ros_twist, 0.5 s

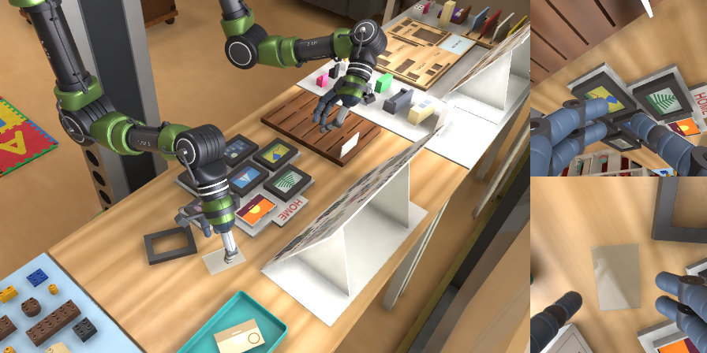R 522 -219 63, -1 1 -100, -92 40 1, 63, tips 0 -40 145, 12 40 147, -12 39 147. L 508 198 132, -34 -37 -87, 74 -67 0, 19, tips 0 19 145, 12 -17 147, -12 -17 146. Base. Camera 924 -625 839, -41 57 -71, 79 61 4

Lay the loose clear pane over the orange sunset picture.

right_twist: {linear: {x: 0.002, y: 0.001, z: -0.027}, angular: {x: 0.00, y: 0.00, z: 0.00}}
right_gripper: {position: 0.062}
right_thumb: {thumb_x: 0.000, thumb_y: 0.000, thumb_z: 0.000}
right_index: {index_x: 0.000, index_y: 0.000, index_z: 0.000}
right_middle: {middle_x: 0.000, middle_y: 0.000, middle_z: 0.000}
left_twist: {linear: {x: 0.000, y: 0.000, z: 0.000}, angular: {x: 0.00, y: 0.00, z: 0.00}}
left_gripper: {position: 0.019}
left_thumb: {thumb_x: 0.000, thumb_y: 0.000, thumb_z: 0.000}
left_index: {index_x: 0.000, index_y: 0.000, index_z: 0.000}
left_middle: {middle_x: 0.000, middle_y: 0.000, middle_z: 0.000}
cmd_vel: {linear: {x: 0.000, y: 0.000}, angular: {z: 0.000}}
